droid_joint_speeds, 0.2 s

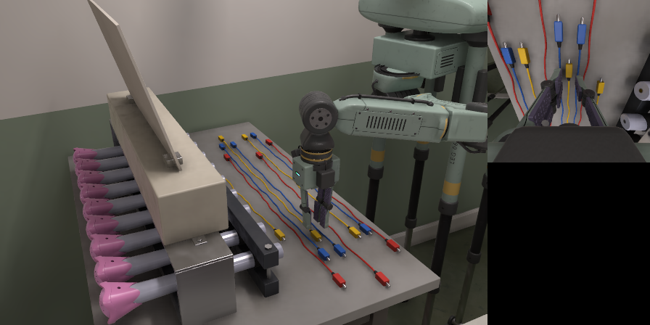R joints -74 101 79 106 -104 -98 -113, 669 163 47, 0 0 -100, 98 -18 0, 23. Torso joints 593. Base. Camera 1235 771 600, -48 -75 -45, -83 56 -4

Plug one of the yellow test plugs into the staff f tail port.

[-0.01, -0.11, 0.10, 0.07, 0.13, 0.08, 0.01, 0.81, 0.000, 0.000, 0.000, 0.00]
